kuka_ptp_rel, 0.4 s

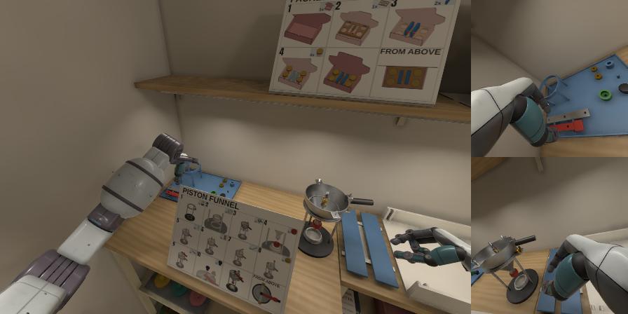R joints 58 100 -80 119 17 1 125, 517 -446 174, 27 71 -65, 93 -36 0, 10, tips 21 37 153, 23 80 154, 8 54 93. L joints 51 34 -27 92 20 -87 24, 802 344 157, -3 20 -98, -99 -12 0, 22, tips 21 -29 153, 22 -88 155, 8 -54 93. Torso joints 553. Base. Camera 139 9 695, 85 9 -52, 10 -99 0

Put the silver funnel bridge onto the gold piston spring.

R: PTP_REL {A1 0.05, A2 0.01, A3 -0.05, A4 0.01, A5 0.00, A6 0.00, A7 -0.01}
R: GRIP(10.1)
L: PTP_REL {A1 -0.91, A2 0.65, A3 -2.02, A4 -1.37, A5 -0.56, A6 4.67, A7 -4.38}
L: GRIP(15.3)
L: SET_thumb({thumb_x 0.3, thumb_y -4.0, thumb_z -0.6})
L: SET_index({index_x 0.4, index_y 4.8, index_z -0.6})
L: SET_middle({middle_x 0.2, middle_y -0.2, middle_z 0.2})
